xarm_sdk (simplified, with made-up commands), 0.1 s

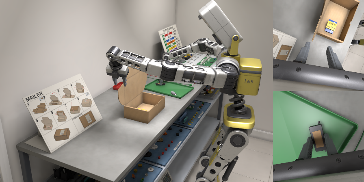R 520 -433 870, 16 5 -99, 32 -95 0, 31. L 604 235 1104, 0 -42 -91, -100 3 -1, 44. Base. Camera 69 1688 1699, 27 -88 -38, -96 -29 0
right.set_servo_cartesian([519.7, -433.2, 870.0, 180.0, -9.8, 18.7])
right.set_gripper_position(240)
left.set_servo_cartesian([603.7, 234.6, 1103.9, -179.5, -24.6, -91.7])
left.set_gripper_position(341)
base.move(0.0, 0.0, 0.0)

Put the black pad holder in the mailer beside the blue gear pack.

right.set_servo_cartesian([520.1, -431.0, 874.0, 180.0, -9.8, 18.7])
right.set_gripper_position(0)
left.set_servo_cartesian([603.9, 234.5, 1103.8, -179.5, -24.6, -91.7])
